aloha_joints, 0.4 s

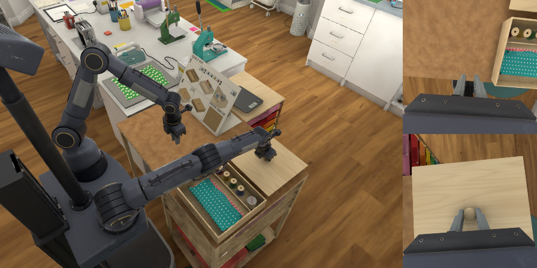R joints 9 77 8 32 -31 50 3, 759 -255 75, 37 0 -93, 0 -100 0, 27. L joints -31 41 -1 98 -21 54 44, 423 12 197, 0 0 -100, 0 -100 0, 19. Torso joints 573. Base. Camera 8 -716 1156, 41 53 -74, 79 -61 0
[-0.547, 0.720, -0.021, 1.702, -0.358, 0.939, 0.771, 0.17, 0.156, 1.348, 0.146, 0.551, -0.537, 0.865, 0.057, 0.25, 0.573, 0.000, 0.000, 0.000]

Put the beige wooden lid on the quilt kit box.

[-0.547, 0.720, -0.021, 1.703, -0.358, 0.938, 0.771, 0.17, 0.168, 1.083, 0.143, 0.962, -0.599, 0.749, 0.183, 0.00, 0.574, 0.000, 0.000, 0.000]
